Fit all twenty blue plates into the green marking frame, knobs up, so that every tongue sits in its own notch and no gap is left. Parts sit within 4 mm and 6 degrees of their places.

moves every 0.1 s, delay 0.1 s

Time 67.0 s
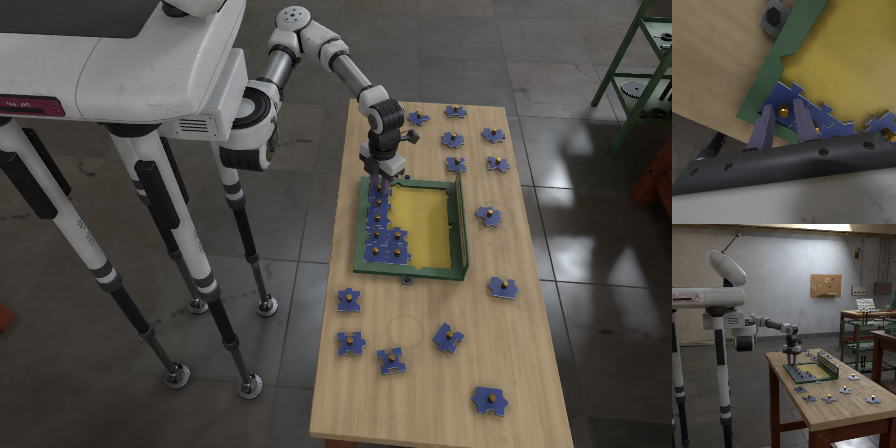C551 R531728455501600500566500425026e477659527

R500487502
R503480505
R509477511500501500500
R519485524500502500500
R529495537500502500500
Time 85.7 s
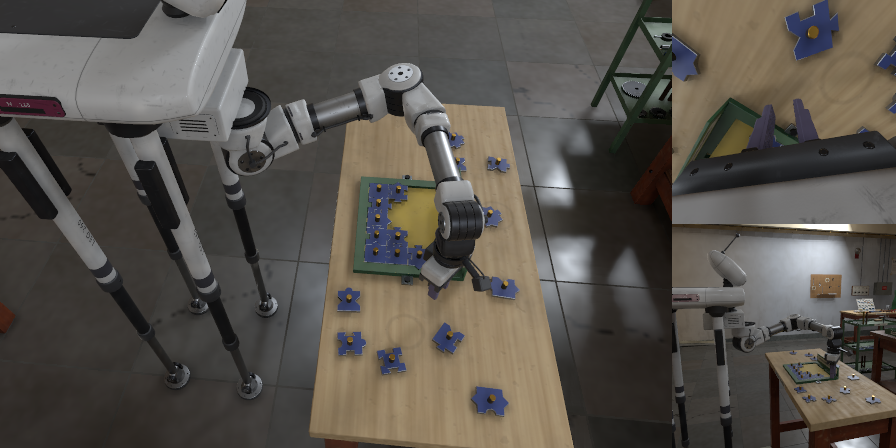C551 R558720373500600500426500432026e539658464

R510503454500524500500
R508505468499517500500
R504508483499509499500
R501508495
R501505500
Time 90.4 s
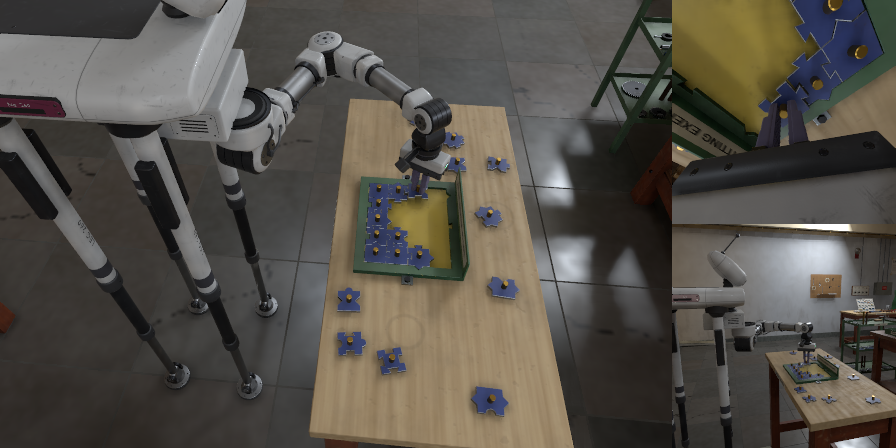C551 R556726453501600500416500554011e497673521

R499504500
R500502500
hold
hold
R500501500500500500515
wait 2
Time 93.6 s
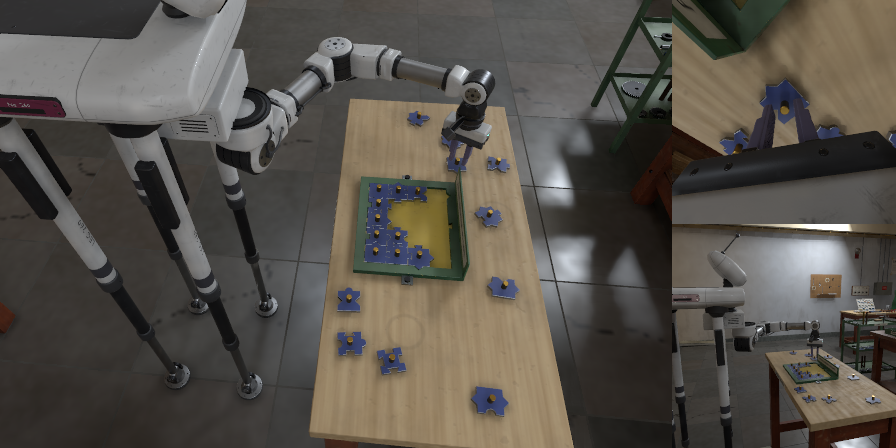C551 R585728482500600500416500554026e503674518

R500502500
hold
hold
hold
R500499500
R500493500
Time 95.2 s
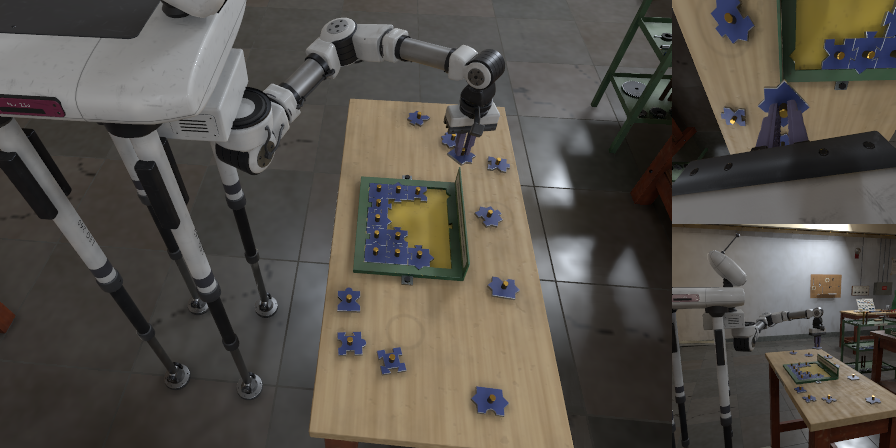C551 R580703462501600501402501480011e506659513

R489500461499456500500
R489499461499456500500
R489499461500456500500
R489500462500456500500
R489500462499456500500
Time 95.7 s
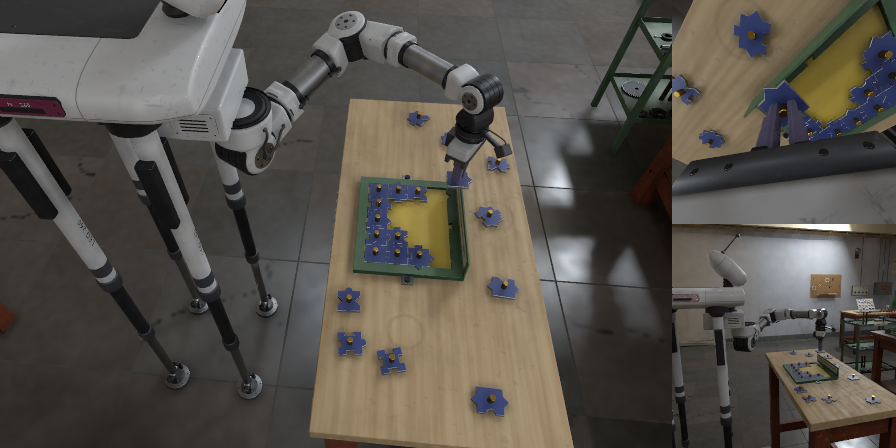C551 R574704440501600501449501414011e512652506

R489499461499456500500e513491482
R489499461500456500500e517500482
R489500461500456500500e516498480
R489502461500456500500e517502480
R488508462500456500500e518504479
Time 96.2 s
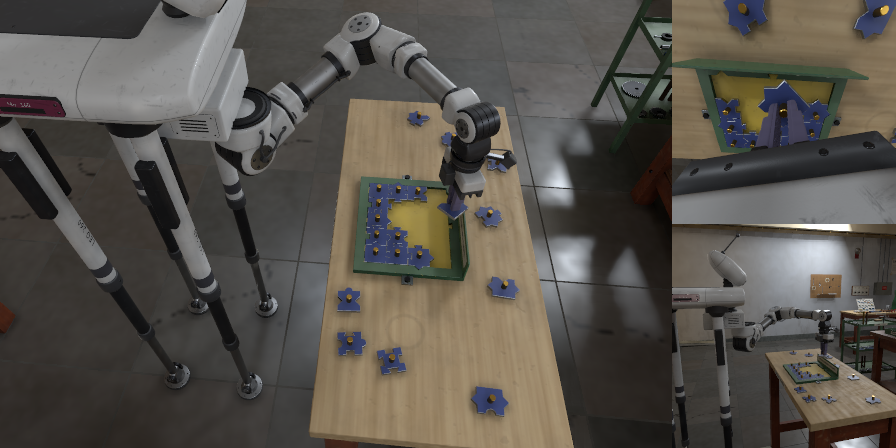C551 R568704419501600501529500404011e519648496

R489517463500458500500e516500478
R491525469500465500500
R493530477499474500500
R496531488499485500500
R499529496
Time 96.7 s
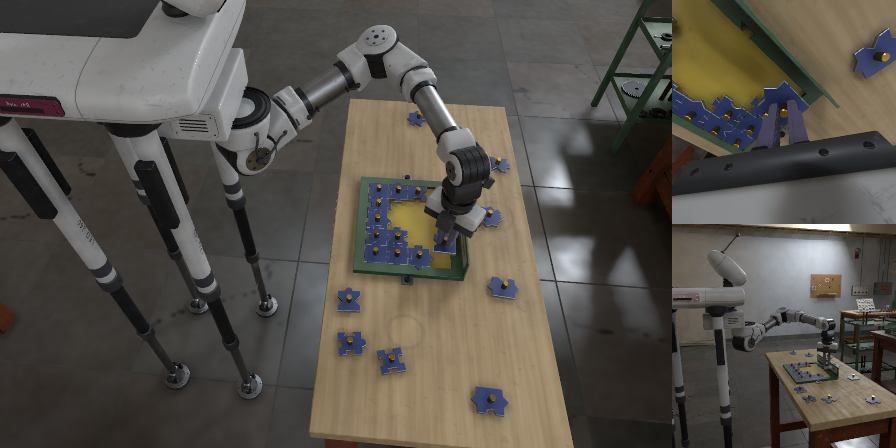C551 R564718402500600500581500441011e528650485

R500521500500499500500
R500513500
R500505500
hold
hold
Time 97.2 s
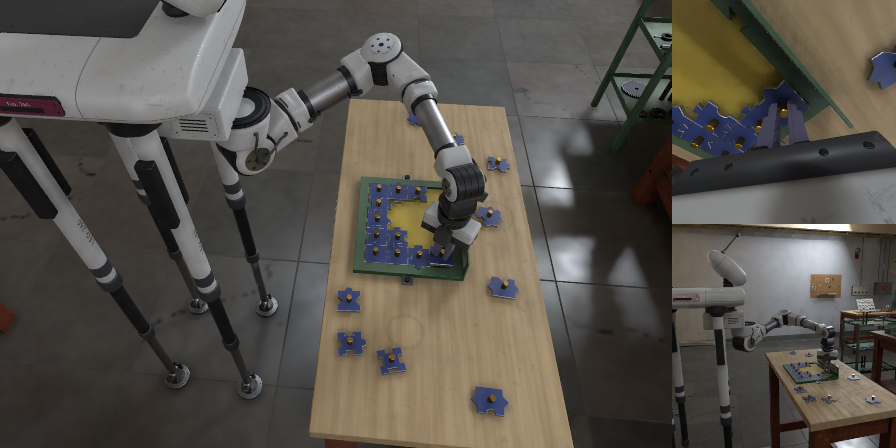C551 R564725402500600500581500441011e530653484

R500501500
R500503500
R500505500
R500505500
R499505500
R500506500
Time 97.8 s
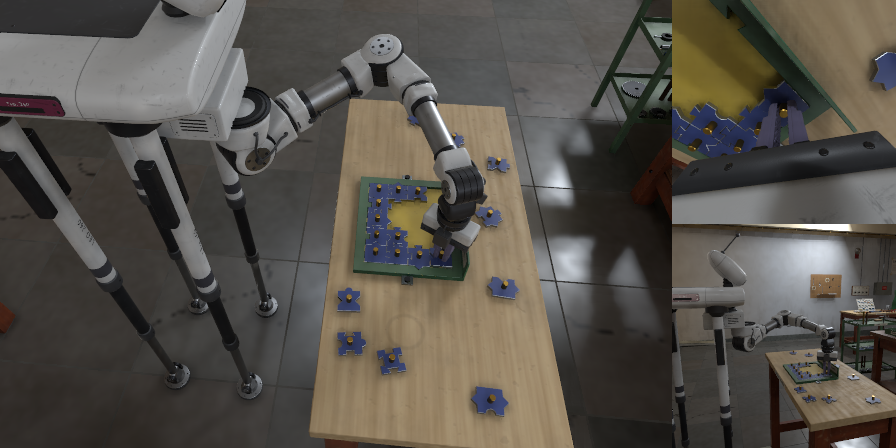C551 R564726402500600500581500441011e530654484

hold
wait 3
R500501500500500500515
hold
hold
hold
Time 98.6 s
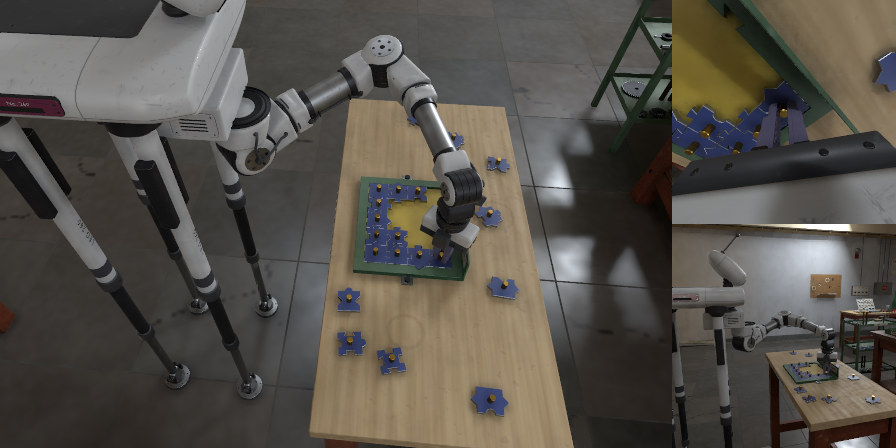C551 R564728402500600500581500441014e530654484

hold
hold
R500497500
R500491500
R500480500
R501468500
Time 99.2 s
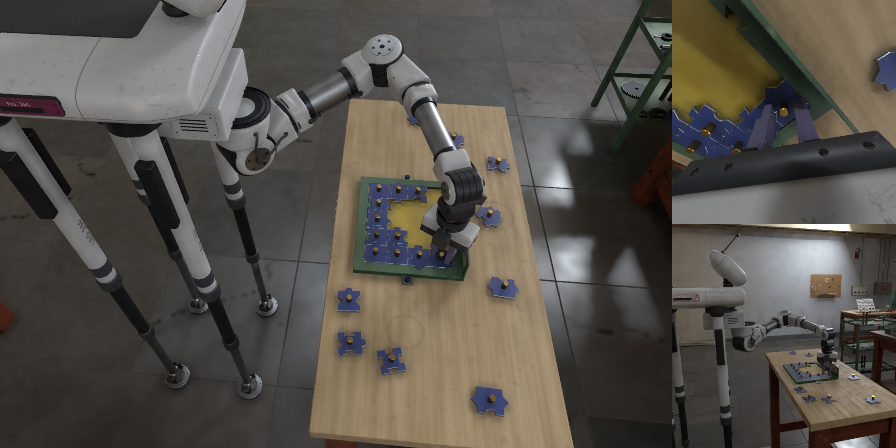C551 R564726402500600500581500441026e530654484

R507462496500502500500
R518462490500505500500
R531472482500508500500
R544488475500511500500
R551506472500513500500
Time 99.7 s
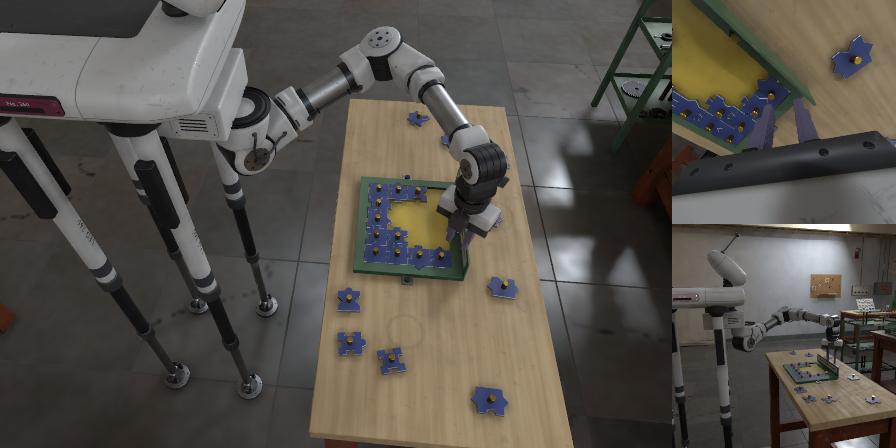C551 R571708398500600500577500436026e530647478

R553521471500514499500
R544529476500512499500
R530532483501508499500
R517528491500504499500
R507519497
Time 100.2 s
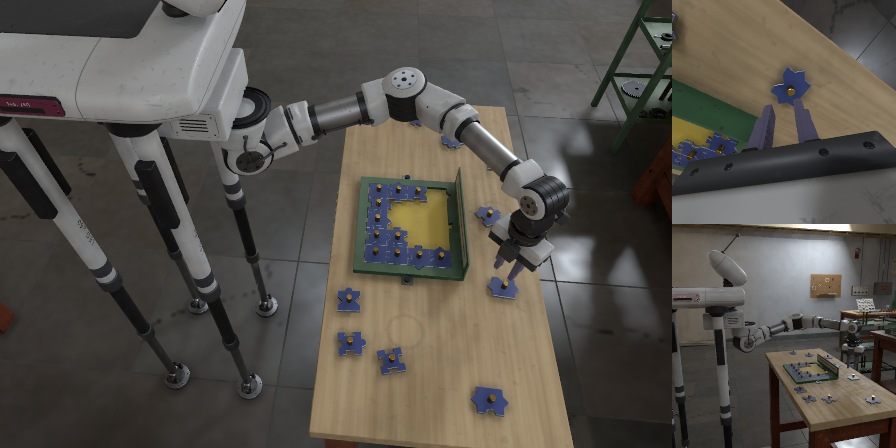C551 R595718385499600501561501421026e541658457

R502510500
R500504500500500499500
R500501500
hold
hold
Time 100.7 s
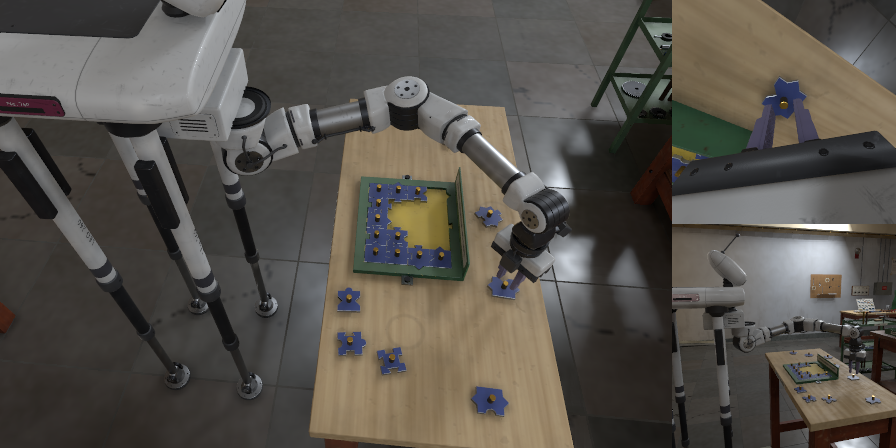C551 R597724384500600500560500420026e541661455

R500507500
R500513500
R500514500
R500511500500500500474
R500506500
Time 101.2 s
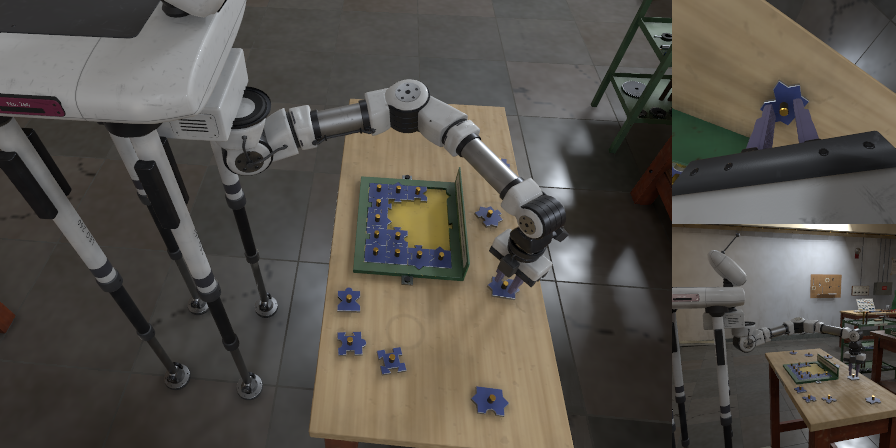C551 R597728384500600500560500420026e542663456

R500502500
hold
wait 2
R500499500
R499493502500502500500
R498484505500506500500
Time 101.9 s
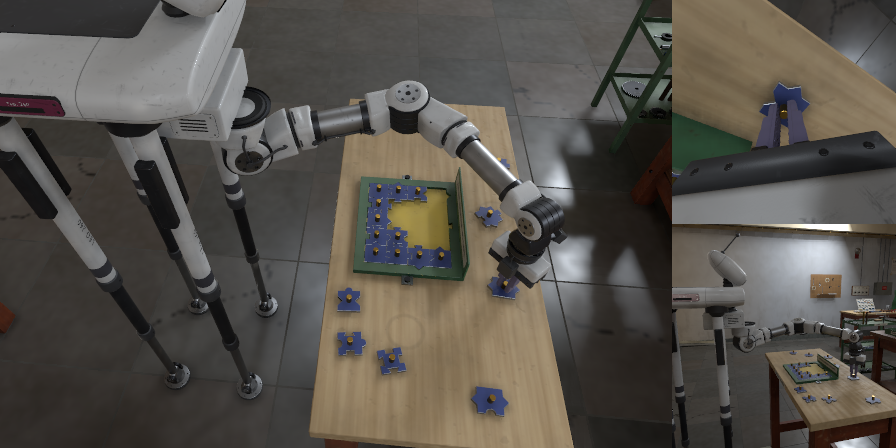C551 R597729384500600500560500420011e542664456

R495471513500517500500
R491461522500528500500
R488457529500537500500e489484530
R486460533500543500500
R486473535500545501500
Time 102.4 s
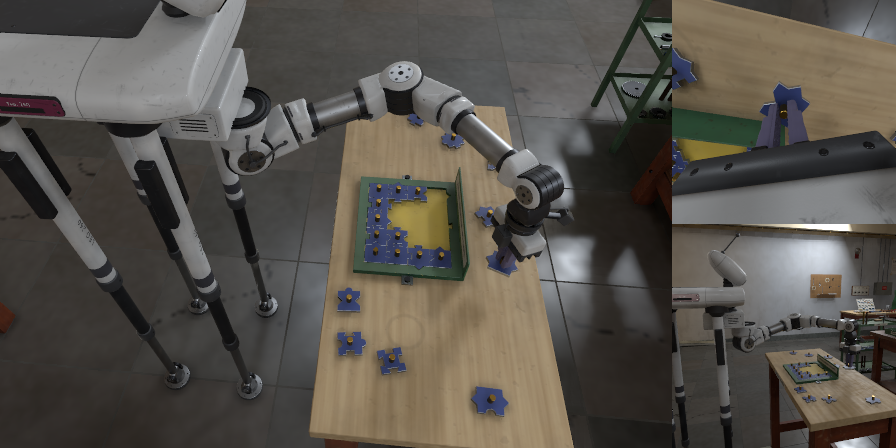C551 R593713393501600500525500403011e538657465

R486485535501545501500
R485494535501545500500
R485498535500545500500
R486500535500544501500
R486500535500544501500
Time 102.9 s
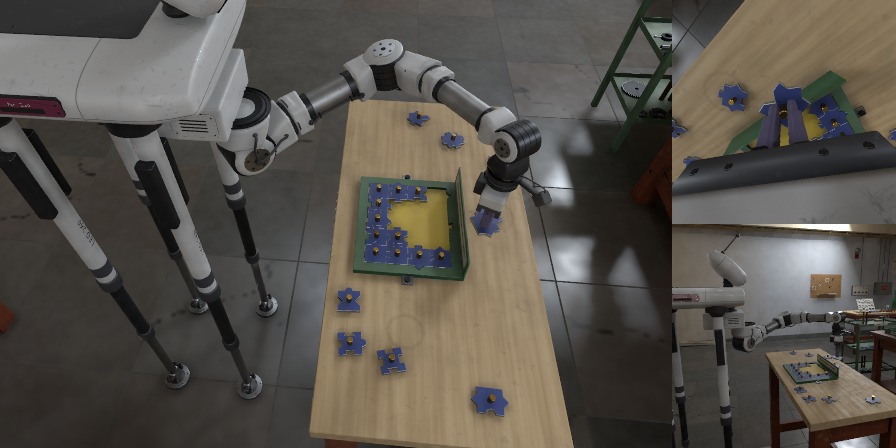C551 R585705412501600500443501418011e531656484

R486500534500545501500
R485500535500545500500
R485500534500545500500
R486499535501545500500
R486499535501545500500e478506525
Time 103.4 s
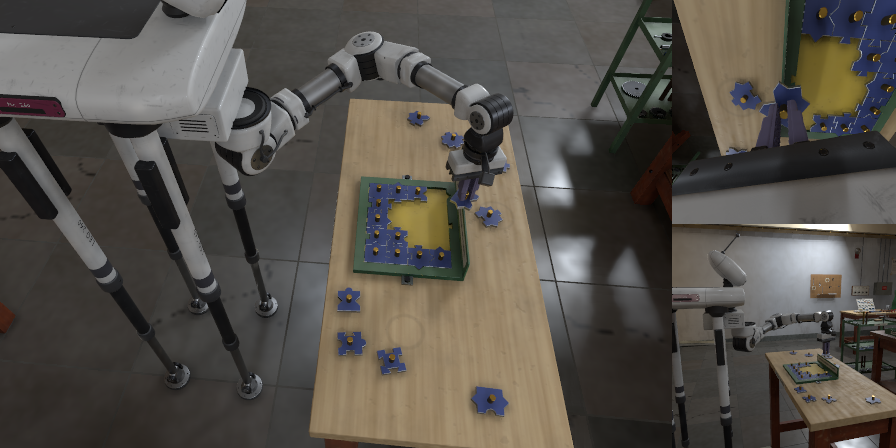C551 R577706431501600500401501488011e520661501

R486500534500545501500e475496523
R486504533500543501500
R488510530500538500500
R492520521500527500500
R495529511501515500500
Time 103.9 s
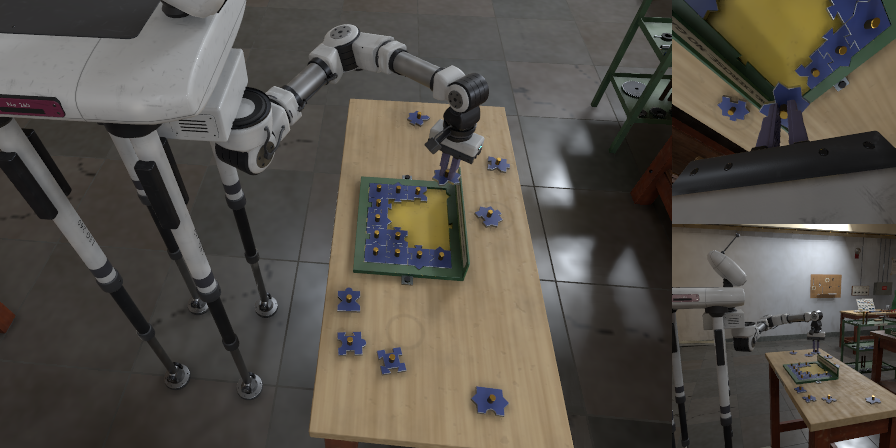C551 R569708449501600500422501563011e507664513

R498532504501507500500
R499530501
R500522500
R500513500
R500505500
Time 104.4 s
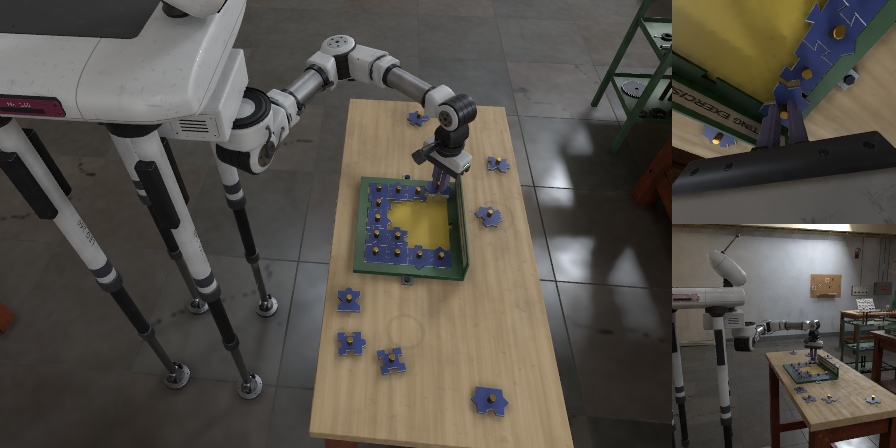C551 R568723452501600501432500574011e505672516

R500501500
hold
hold
R500501499
R499503499
R499505499
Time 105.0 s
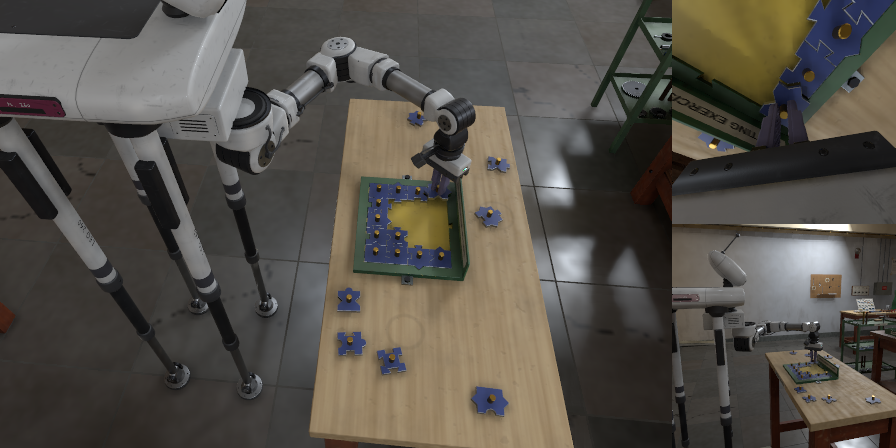C551 R568725452501600501432500574011e505673516

R500505500
R500505500
R500505500
hold
hold
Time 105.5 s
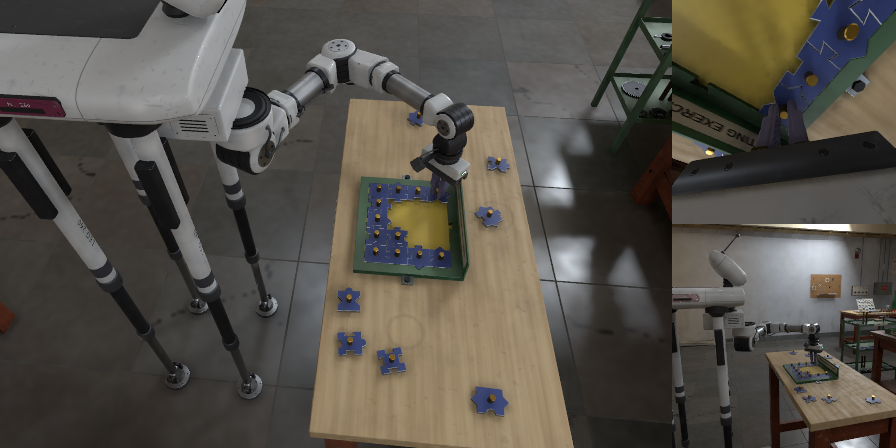C551 R568728452501600501432500574011e505675516

R500501500500500500515
hold
hold
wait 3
R500499500
R500494500
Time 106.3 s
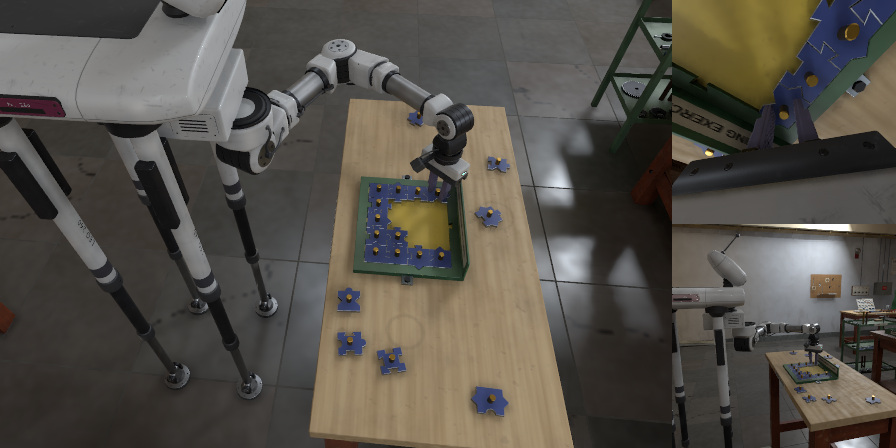C551 R568728452501600501432500574026e505675516

R500486500
R500474501
R502465502
R511464507500501500500
R522469514500502500500
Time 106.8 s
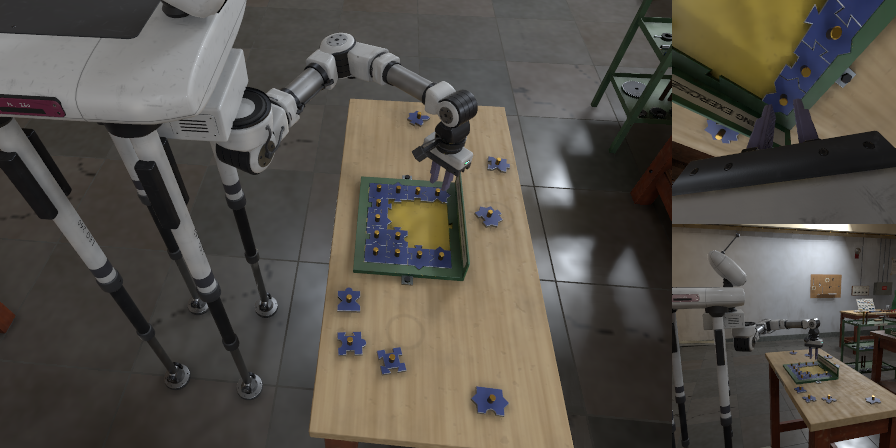C551 R568718452501600501432500573026e505669516

R536481523500504500500
R547493529500505500500
R551501533500505500500
R552505534500504500500
R552513534500504500500
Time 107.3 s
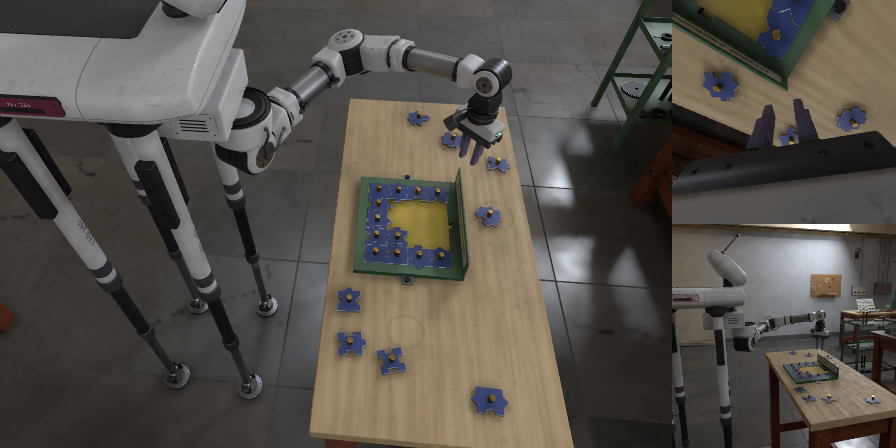C551 R588709465500600500438500578026e512666510

R551522532501505499500
R542529527501504499500
R531530520501503499500
R517522512
R506514504
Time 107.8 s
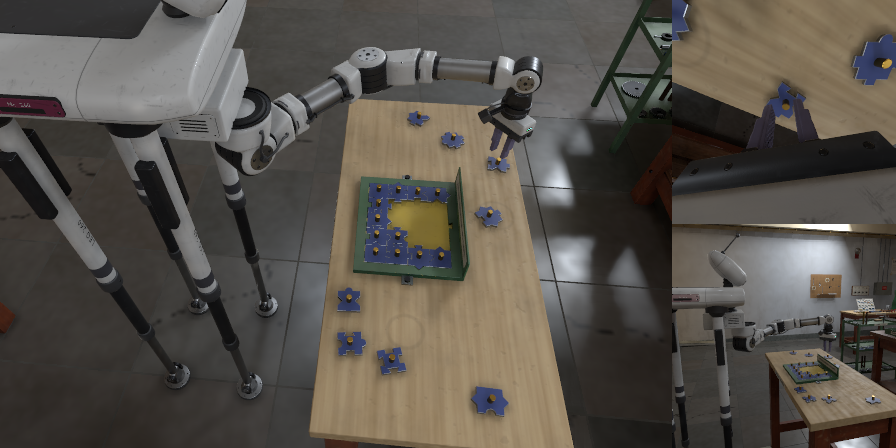C551 R611720481499600500443500582026e524671499

R502506501
hold
R500501500
hold
R500502500
